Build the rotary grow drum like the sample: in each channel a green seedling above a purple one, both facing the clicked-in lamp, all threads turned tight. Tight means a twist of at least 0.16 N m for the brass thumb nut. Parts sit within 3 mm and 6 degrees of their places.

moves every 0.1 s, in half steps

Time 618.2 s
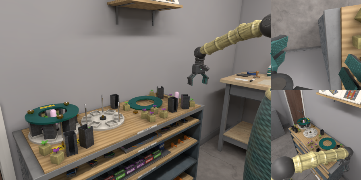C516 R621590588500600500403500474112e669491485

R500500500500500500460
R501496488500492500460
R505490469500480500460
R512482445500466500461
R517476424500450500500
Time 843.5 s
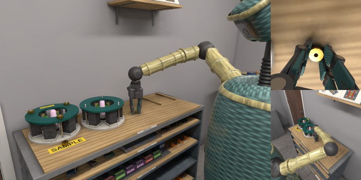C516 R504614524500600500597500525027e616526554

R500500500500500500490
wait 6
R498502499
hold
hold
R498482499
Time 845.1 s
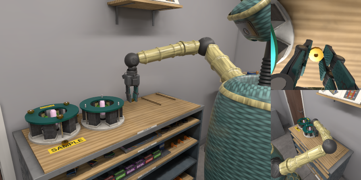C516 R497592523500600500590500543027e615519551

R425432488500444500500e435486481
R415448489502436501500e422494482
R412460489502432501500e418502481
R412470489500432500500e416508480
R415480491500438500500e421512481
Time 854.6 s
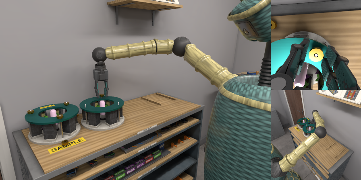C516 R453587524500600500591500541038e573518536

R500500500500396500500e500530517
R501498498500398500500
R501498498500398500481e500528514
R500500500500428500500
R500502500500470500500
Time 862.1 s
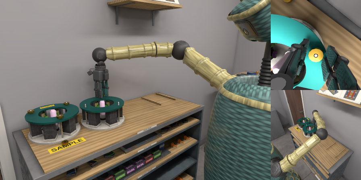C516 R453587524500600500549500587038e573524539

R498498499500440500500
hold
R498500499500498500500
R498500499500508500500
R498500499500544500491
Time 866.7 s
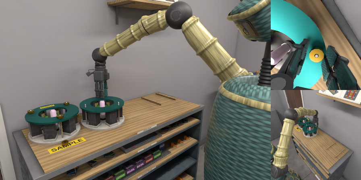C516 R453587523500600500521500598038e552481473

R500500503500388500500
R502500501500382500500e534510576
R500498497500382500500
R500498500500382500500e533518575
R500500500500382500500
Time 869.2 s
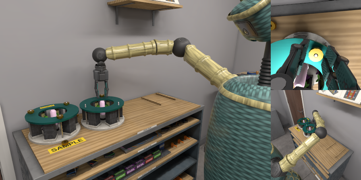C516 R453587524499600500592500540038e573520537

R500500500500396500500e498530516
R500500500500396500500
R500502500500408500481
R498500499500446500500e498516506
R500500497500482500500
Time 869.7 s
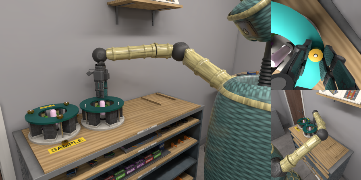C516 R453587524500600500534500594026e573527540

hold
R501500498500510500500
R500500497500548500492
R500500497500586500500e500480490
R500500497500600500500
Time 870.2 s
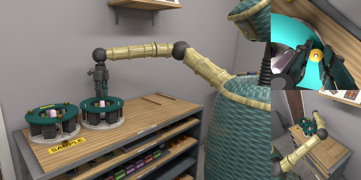C516 R453587524499600500562500579025e573524539

R501500498500604500500e499474487
R501500498500604500500
R498500499498606499500e497472483
R500500497498608499500
R500500497500608500500e498470479
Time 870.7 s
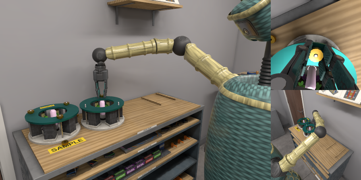C516 R453587524499600500600501491025e573516534

R500500497500608500500
R500500497500608500500e496470478
R500500497500608500500
R498500499498606499500
R498500499498608499500e492468470
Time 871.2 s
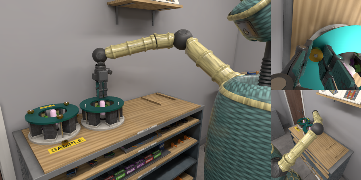C516 R453587524499600500545500411025e572507527

R500500497500610500500
R500500497500612500500e490466466
R500500497498612499500
R500500497498612499500
R500500497500614500500e485464455
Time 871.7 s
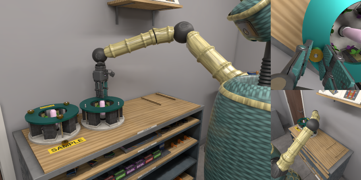C516 R453587524499600500444500417025e569497517

R500500497500614500500
R500500497498614499500
R500500497498616499500e480468445
R500500497500618500500
R500500497500618500500e477472439
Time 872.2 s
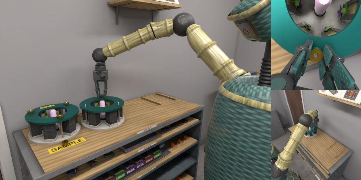C516 R453587524499600500401499511025e565488502

R500500497501618498500
R500500497498620499500e471476433
R500500497498620499500
R500500497501618498500e466486430
R500500497501618498500
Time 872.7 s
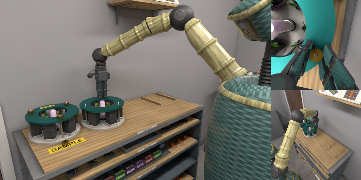C516 R453587524499600500467500595025e557482484

R500500497498618499500
R500500497498596499500
R500498497501550498500e484500471
hold
hold
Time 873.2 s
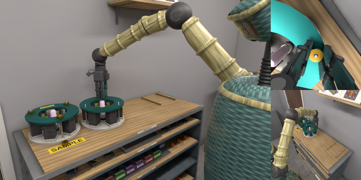C516 R453587524500600500532500595024e551481472

hold
hold
R500498497500500500513
hold
hold
hold
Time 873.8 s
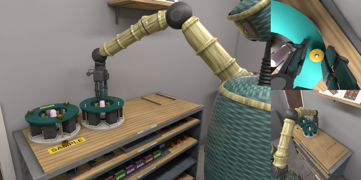C516 R453587523500600500533500595038e551481472

R502502501500494500500
R500502500500460500500
R500500500500420500500
R502500501500400500500e531504564
R502498501500402500481
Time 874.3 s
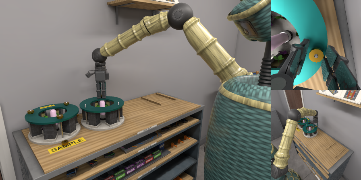C516 R453588523500600500483500599038e555482481

R500498500500436500500
hold
hold
hold
R498500499499510502492
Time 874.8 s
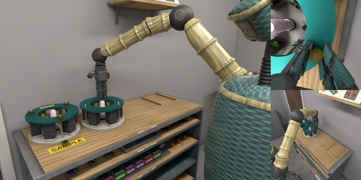C516 R453587524500600500456500590025e558482486

R498500499499520502500
R498500499500518500500
hold
hold
R500500500500504500514
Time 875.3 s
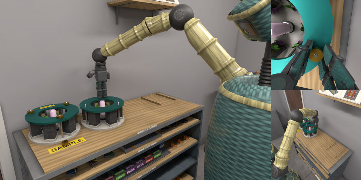C516 R453587524500600500464500593024e557482484

hold
hold
hold
hold
hold
R499476494500496500500
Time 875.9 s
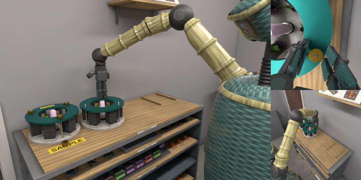C516 R453587524500600500466500594039e557482484

R499454487500488500500e518488503
R498444472500466500500
R497450456500444500500
R493468444500432500500
R492484438500426500500
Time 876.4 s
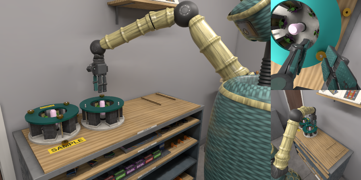C516 R452576515499600500433499575039e562478484

R491494440498424499500e511504523
R489496446498426499500e508510527
R486500454500424500500e503512527
R484500457500424500500e498516528
R481500465500424500500e494522530
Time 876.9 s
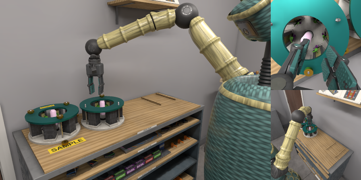C516 R449575500500600500401500512039e564480490

R478500472500422500500e488528531
R473500479498422499500e484532533
R470498486498424499500e480536532
R466500496500422500500e478540531
R463500501499422502500e475542529
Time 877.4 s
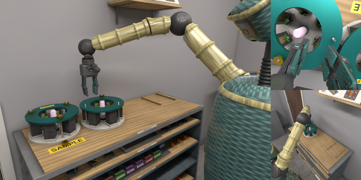C516 R442574496500600500419500442039e559489498

R460500508499424502500e470546528
R457500516500424500500e468548524
R455500525500424500500e463552521
R452500530500424500500e461556517
R450504536502426501500e457558512
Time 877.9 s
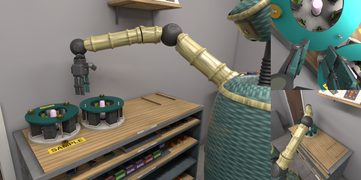C516 R431574500500600500471500404039e549503504

R448508539502428501500e457558506
R451520539500430500500e454562502
R453536538500434500500e456564500
R460560533502446501500e462562502
R468578524502458501500e469558505
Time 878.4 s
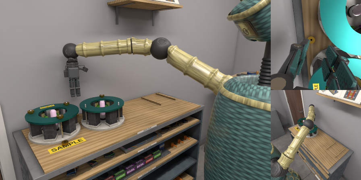C516 R417582511500600500538499408039e537521505

R482588514502474501500e482550514
R493588507500488503500
R499568502
R500546500
R500522497500500500500
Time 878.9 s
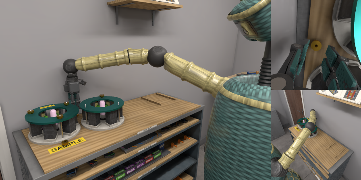C516 R414602513499600500550500413039e534530508

hold
hold
hold
hold
R500514500
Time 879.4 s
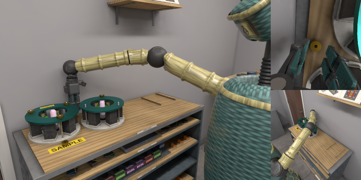C516 R414603513500600500550500413039e534531508

R503530500
R503542500
R500542500
R500534500
R500524500e498514506
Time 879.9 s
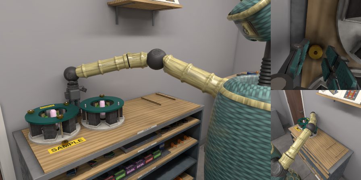C516 R414613513500600500550500413039e533534510

R501512498e499510504
Re499504502
hold
R500498500501500498480
hold
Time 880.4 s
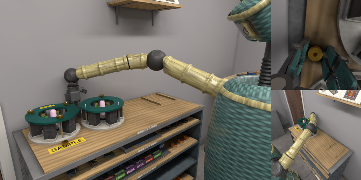C516 R415614513500600500550500413039e533535510

hold
hold
hold
R500500500499500502492
hold
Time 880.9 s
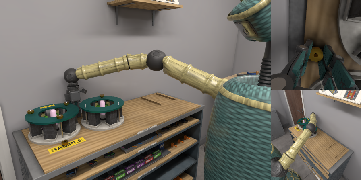C516 R414615513500600500550500413025e533535510

hold
R501476498
R501448498501498498500
R502410497502492501500
R504388491500484500500e513458489
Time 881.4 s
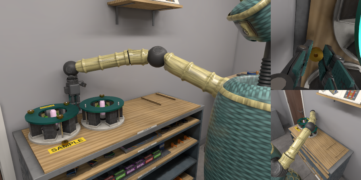C516 R415601513499600500554501416024e534530509

R510378485500466500500e516456492
R517390480500446500500e518458496
R522418472500426500500e524466505
R526444467500412500500e524474512
R528472464500404497500e523486516
